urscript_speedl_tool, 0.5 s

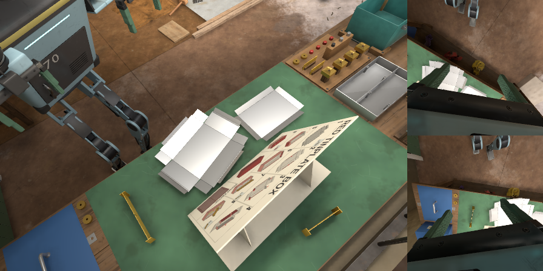R -423 397 329, 0 100 0, 52 0 85, 110. L -212 404 651, 0 100 -1, 52 0 85, 110. Base. Camera 725, -8 86 50, 100 10 0

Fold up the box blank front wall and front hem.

speedl(in_tool([0.000, 0.000, 0.000, 0.00, 0.00, 0.00]), a=5) # right
rq_move(0) # right
speedl(in_tool([0.000, 0.000, 0.000, 0.00, 0.00, 0.00]), a=5) # left
rq_move(0) # left
set_base([0.236, -0.056, 0.010])
